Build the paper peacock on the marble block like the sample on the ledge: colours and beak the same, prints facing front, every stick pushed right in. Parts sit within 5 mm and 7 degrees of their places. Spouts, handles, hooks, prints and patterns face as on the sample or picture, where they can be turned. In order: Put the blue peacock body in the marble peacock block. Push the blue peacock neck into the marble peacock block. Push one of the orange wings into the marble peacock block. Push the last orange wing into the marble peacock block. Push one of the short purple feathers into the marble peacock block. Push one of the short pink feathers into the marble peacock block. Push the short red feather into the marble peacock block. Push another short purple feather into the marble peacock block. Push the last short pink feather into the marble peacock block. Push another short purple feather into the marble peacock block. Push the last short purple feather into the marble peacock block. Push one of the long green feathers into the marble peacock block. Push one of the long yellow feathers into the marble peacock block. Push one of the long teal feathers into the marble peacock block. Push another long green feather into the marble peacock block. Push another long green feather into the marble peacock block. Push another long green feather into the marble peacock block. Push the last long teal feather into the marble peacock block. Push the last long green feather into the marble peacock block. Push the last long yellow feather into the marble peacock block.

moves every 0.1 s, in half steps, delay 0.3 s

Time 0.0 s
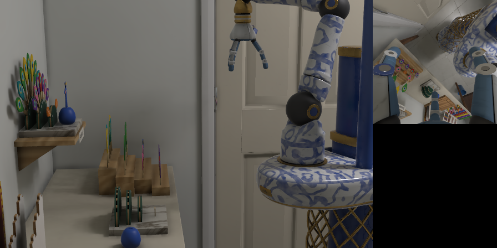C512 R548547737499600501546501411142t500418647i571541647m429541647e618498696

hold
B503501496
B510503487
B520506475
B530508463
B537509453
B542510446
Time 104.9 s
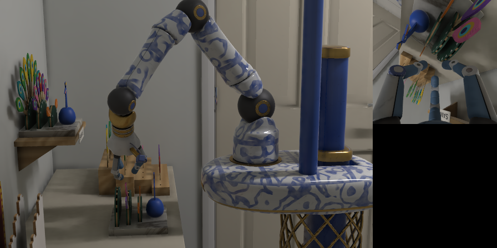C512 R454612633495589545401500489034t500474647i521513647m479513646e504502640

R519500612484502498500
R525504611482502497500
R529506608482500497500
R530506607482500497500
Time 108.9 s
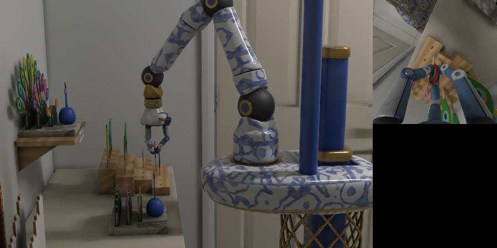C512 R470614697500600500400500492000t500492645i504504646m495504645e524493680

R476474402
R476476402499500502500
R476478402
R476482402
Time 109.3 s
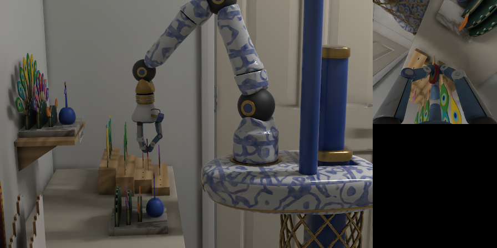C512 R465607676500600500400500492000t500492645i504504646m495504645e526490670

R477484401
R478488399499502502500
R480490400
R484498412e474510489
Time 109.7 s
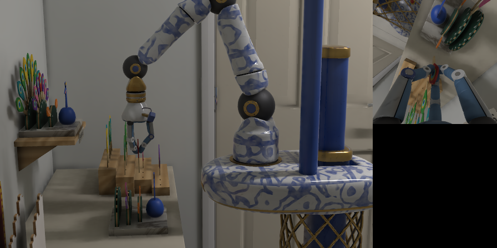C512 R460602654499600500400499492000t500492645i504504646m495504645e525490664

R489506429
R494512457
R497516480
hold
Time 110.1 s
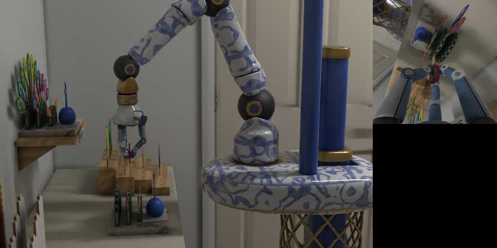C512 R456601634499600500400499493000t500492645i504504646m495504645e520492659

R500504500499500502500
hold
hold
R499508502499498502500
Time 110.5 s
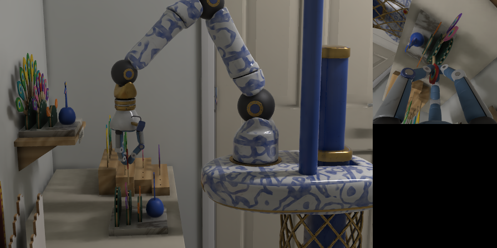C512 R455604630499600500400499493000t500492645i504504646m495504645e516493658

R500516500499496502500
R500520500
R500520500
R500518500
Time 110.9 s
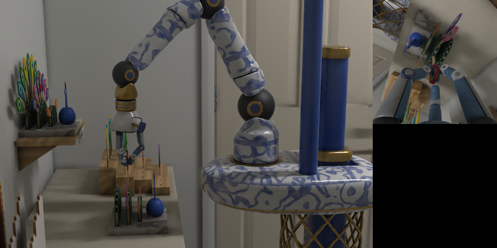C512 R455605630497600499400497492000t500492645i504504646m495504645e516493658

R500518500
R500518500
R500518500
R500520500
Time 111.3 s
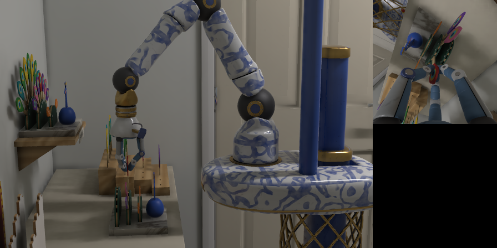C512 R455609629497600499400497491000t500492645i504504646m495504645e513494658

R500522500
R499520502
R497518500
hold
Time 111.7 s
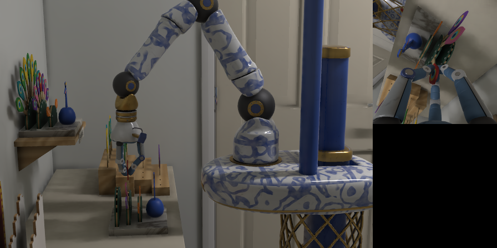C512 R455613629497600499400497491000t500492645i504504646m495504645e511495658

R500508500
hold
hold
R500502500t500517490i480487484m520488485
R500498500t500501500i499500500m501500500
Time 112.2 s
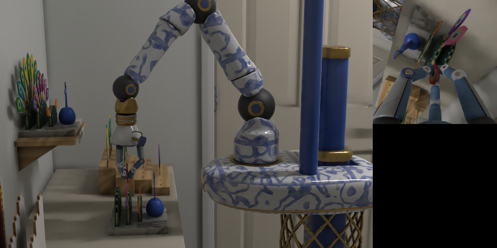C512 R455614629497600499400497491000t500492645i504504646m495504645e509496658

R497498500t500499500i501500500m499500500
R496494499t500499500i501500500m499500500
R497478500t500499499i501500499m499500499
R500462500t500499499i501501499m499501499
R500458503t500491499i509504499m493504500
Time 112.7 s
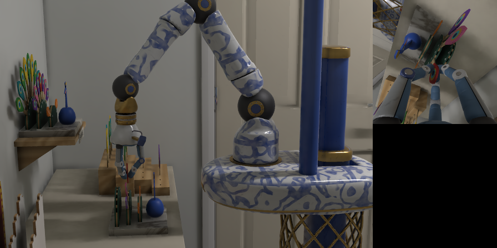C512 R455614629497600499400497491003t500490646i506506647m493506646e510496658

R501460508t500483500i516508500m487506501
R505464531t500486500i515507500
R509470556t500493501i509504501m491504501
R512480580498500499500
